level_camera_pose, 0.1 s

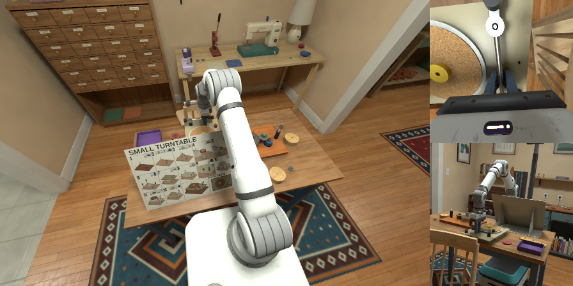R -63 698 728, 0 100 0, -18 0 98, 18. Base. Head -11 51. Camera 1546, 0 78 62, 100 0 0
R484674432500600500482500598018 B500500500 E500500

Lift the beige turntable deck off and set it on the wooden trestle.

R484675432500600500482499598030
